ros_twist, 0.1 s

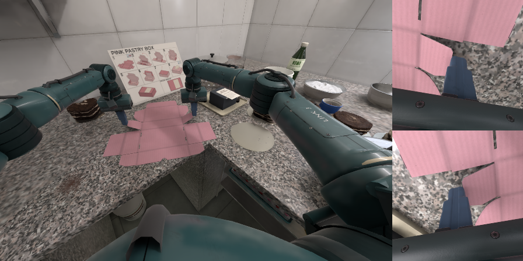R 625 -151 46, 0 -2 -100, 6 100 -2, 0. L 639 167 46, -1 1 -100, 5 100 1, 0. Base. Head -15 42. Camera 109 -22 410, 72 -19 -67, -26 -97 0

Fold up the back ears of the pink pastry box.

right_twist: {linear: {x: -0.004, y: -0.075, z: -0.043}, angular: {x: 0.19, y: 0.01, z: -0.02}}
right_gripper: {position: 0.000}
left_twist: {linear: {x: 0.006, y: 0.072, z: -0.040}, angular: {x: -0.20, y: -0.02, z: 0.04}}
left_gripper: {position: 0.000}
cmd_vel: {linear: {x: 0.000, y: 0.000}, angular: {z: 0.00}}
head: {pan: 0.00, tilt: 0.00}
